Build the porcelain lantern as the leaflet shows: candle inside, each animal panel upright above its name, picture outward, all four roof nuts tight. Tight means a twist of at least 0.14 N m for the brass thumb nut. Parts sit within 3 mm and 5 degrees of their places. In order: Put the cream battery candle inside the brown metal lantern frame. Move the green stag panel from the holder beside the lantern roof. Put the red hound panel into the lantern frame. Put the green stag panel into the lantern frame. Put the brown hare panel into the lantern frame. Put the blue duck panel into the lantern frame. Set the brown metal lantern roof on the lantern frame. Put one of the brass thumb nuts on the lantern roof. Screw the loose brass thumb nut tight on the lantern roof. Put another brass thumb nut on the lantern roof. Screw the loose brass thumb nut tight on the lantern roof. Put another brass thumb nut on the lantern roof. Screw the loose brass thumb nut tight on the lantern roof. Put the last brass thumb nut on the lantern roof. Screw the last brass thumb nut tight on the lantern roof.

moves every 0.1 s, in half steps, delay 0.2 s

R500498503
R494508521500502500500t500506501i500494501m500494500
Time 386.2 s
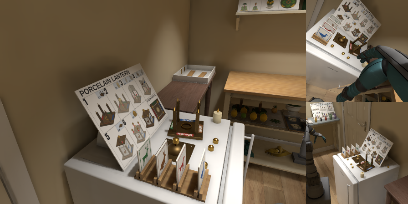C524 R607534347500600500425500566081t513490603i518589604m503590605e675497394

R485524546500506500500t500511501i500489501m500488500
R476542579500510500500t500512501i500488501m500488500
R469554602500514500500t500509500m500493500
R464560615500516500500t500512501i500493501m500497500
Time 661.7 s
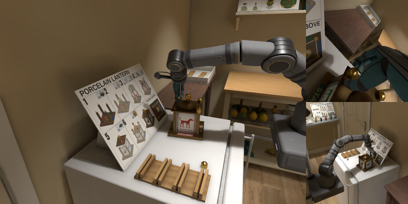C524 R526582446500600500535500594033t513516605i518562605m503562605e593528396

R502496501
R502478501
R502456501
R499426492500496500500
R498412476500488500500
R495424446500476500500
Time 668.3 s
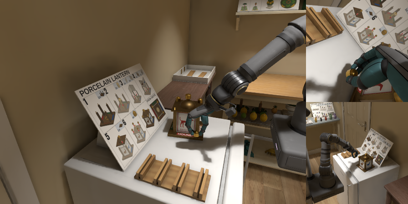C524 R536594398500600500403500523015t513525604i518552605m503551605e625501396

Ri499497499
hold
hold
hold
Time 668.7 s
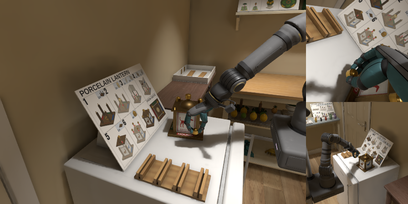C524 R536594399500600500402500521015t513524604i518552605m503551605e625501397

B500504500
B500517500
B500533500
B500547500
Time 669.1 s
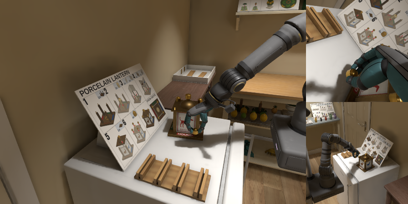C524 R536594399500600500402500521015t513524604i517553605m503551605e625501396

B500551500
B500546500
R500498503 B500533500
hold
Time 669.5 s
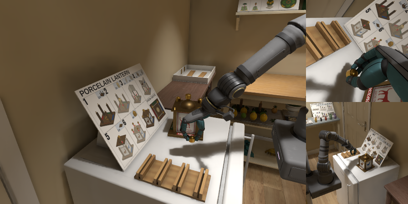C524 R528594381500600500402500521015t513524604i517553605m503551605e616501378

hold
hold
hold
R498500496500498500500
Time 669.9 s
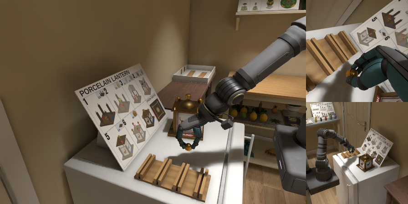C524 R526594377500600500402500522015t513524604i517553605m503551605e615500374

hold
R500498503
Rt499507499i500496499
hold
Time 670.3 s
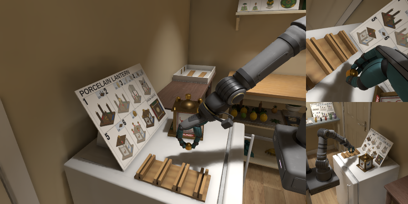C524 R525594376500600500402500521015t513524604i517553605m503551605e615501375

hold
hold
R499498504500498500500
R498492519500492500500
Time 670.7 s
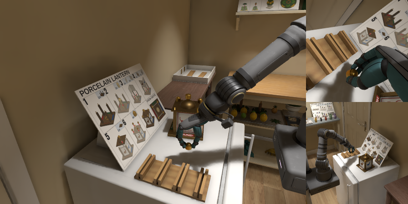C524 R525594376500600500402500521015t513524604i518552605m503551606e615500375

R496484539500482500500
R494474565500470500500
R492466581500462500500
R490460590500458500500e508498576
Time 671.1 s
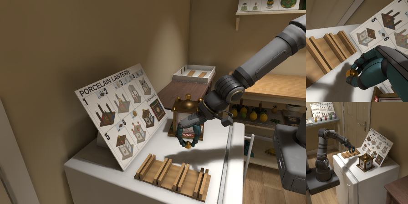C524 R525593380500600500401500515015t513524604i518552605m503551606e615500380

R489458594500454500500t500509498i500495499m501496499e504504568
R488458593499452502500t501510497m501495498
R487458595499452502500i499494498
R488458596499452502500
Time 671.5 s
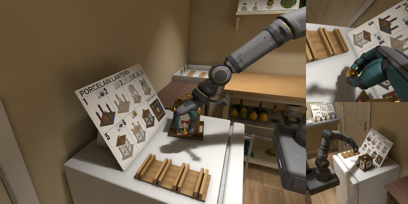C524 R524587392500600501400500494015t512525604i518552605m503552606e616500390

R490460597500454500500
R490464597500454500500
R489468594500454500500
R490478580500462500500
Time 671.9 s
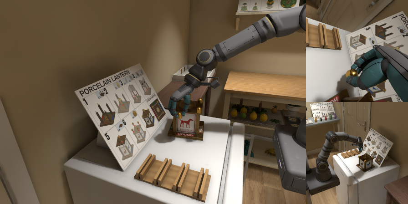C524 R521579410500600500407500464015t513524604i517552605m504551606e613503402

R495490561500466500500
R496498535500454500500
R498500516500430500500
R498500506500410500500t500509498i500496499m500496499
